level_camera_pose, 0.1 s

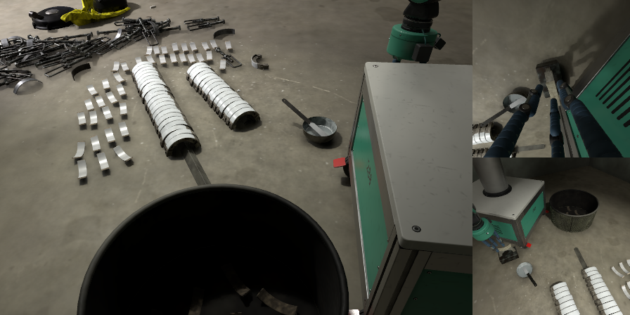R 386 570 844, -9 99 -12, 90 2 -45, 38. Camera 719, -3 66 75, 100 4 0
R597643461491599488590502455038

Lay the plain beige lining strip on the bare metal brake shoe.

R597630462491599488590502456038
